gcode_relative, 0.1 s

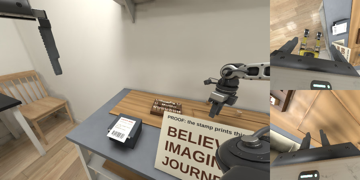R 166 -591 90, 0 0 -100, -19 -98 0, 32. L 341 5 356, 0 0 -100, 0 -100 0, 110. Base. Camera 112 -57 396, 71 -56 -43, -62 -78 0

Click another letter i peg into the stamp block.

T1 G91 G1 X-23.3 Y-13.5 Z-0.3 A0.4 B0.3 C-7.1 S31.9
